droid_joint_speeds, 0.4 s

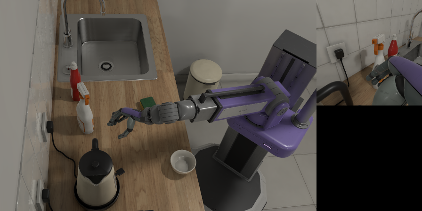R joints 26 105 67 -36 -62 97, 632 -387 1124, 63 -21 -75, -27 -96 5, 52, tips 15 14 122, 21 81 123, 4 81 123, -12 82 120, -27 83 106. Torso joints 617. Camera 1216 102 2245, -55 -30 -78, -60 79 11

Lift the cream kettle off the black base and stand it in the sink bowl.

[-0.11, -0.10, 0.072, -0.27, -0.30, 0.86, 0.44, 0.000, 0.000, 0.000, 0.000, 0.000, 0.000, 0.000, 0.000, 0.000, 0.000, 0.000, 0.000, 0.000, 0.000, 0.000, 0.000]
